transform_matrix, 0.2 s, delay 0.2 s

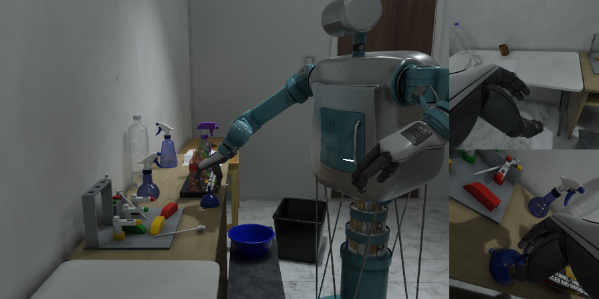R 495 -241 809, 0 0 -100, 73 -69 0, 33, tips 15 23 124, 21 71 125, 4 71 126. L 448 429 1009, 9 -52 -85, -99 -17 0, 50, tips 15 -14 125, 24 -79 125, 6 -79 126. Base. Camera 1001 952 1225, -42 -88 -21, -90 43 -2
right matrix: 0.685 0.728 0.001 0.495 0.728 -0.685 0.002 -0.241 0.002 0.000 -1.000 0.809; gripper: 0.033; thumb: 0.015 0.023 0.124; index: 0.021 0.071 0.125; middle: 0.004 0.071 0.126
left matrix: 0.139 -0.986 0.091 0.448 -0.837 -0.166 -0.522 0.429 0.530 -0.003 -0.848 1.009; gripper: 0.050; thumb: 0.015 -0.014 0.125; index: 0.024 -0.079 0.125; middle: 0.006 -0.079 0.126
base: 0.000 0.000 0.000

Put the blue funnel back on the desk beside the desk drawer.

right matrix: 0.685 0.728 0.002 0.495 0.728 -0.685 0.003 -0.241 0.004 -0.001 -1.000 0.807; gripper: 0.027; thumb: 0.015 0.029 0.124; index: 0.021 0.067 0.125; middle: 0.004 0.065 0.126
left gripper: 0.051; middle: 0.006 -0.080 0.126
